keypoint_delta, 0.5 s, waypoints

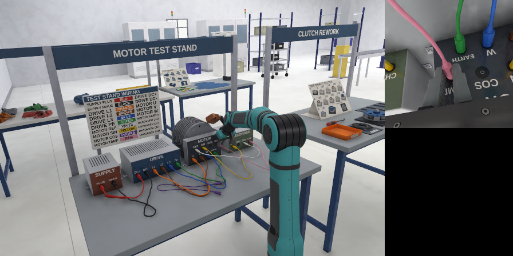R 136 630 1461, -27 83 48, -87 0 -50, 12. Base. Camera 735, -2 33 94, 100 5 0

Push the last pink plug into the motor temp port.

R492500514497500497504500502 B500500500
